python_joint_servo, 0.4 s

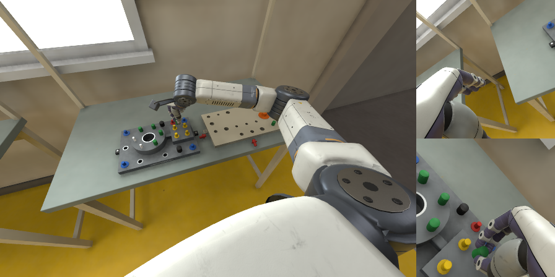R joints 74 41 -74 106 48 -78 58, 595 -137 109, 0 0 -100, 100 9 0, 7, tips 15 34 124, 24 56 125, 6 56 125, -10 42 56, -22 41 51. L joints -7 83 53 127 91 -100 32, 373 399 325, 0 0 -100, -100 0 0, 96, tips 15 12 123, 21 -106 124, 4 -106 125, -13 -107 122, -28 -104 102. Torso joints 687. Base. Head -28 50. Camera 118 -36 541, 56 -30 -77, -47 -88 0
right.servo_j([1.287, 0.718, -1.300, 1.852, 0.844, -1.355, 1.020])
right.gripper.move(0.007)
right.move_thumb(0.015, 0.034, 0.124)
right.move_index(0.024, 0.056, 0.125)
right.move_middle(0.006, 0.056, 0.125)
right.move_ring(-0.010, 0.042, 0.056)
right.move_little(-0.022, 0.041, 0.051)
left.servo_j([-0.129, 1.454, 0.925, 2.217, 1.592, -1.738, 0.558])
left.gripper.move(0.096)
left.move_thumb(0.015, 0.012, 0.123)
left.move_index(0.021, -0.106, 0.124)
left.move_middle(0.004, -0.106, 0.125)
left.move_ring(-0.013, -0.107, 0.122)
left.move_little(-0.028, -0.104, 0.102)
torso.move(0.687)
base.move(0.000, 0.000, 0.000)
head.move(-0.493, 0.875)

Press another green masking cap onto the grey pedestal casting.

right.servo_j([1.306, 0.491, -1.317, 1.818, 0.806, -1.424, 1.067])
right.gripper.move(0.000)
right.move_thumb(0.015, 0.048, 0.119)
right.move_index(0.022, 0.049, 0.122)
right.move_middle(0.005, 0.047, 0.120)
right.move_ring(-0.010, 0.043, 0.056)
right.move_little(-0.022, 0.042, 0.051)
left.servo_j([-0.128, 1.454, 0.925, 2.217, 1.593, -1.739, 0.559])
head.move(-0.492, 0.875)
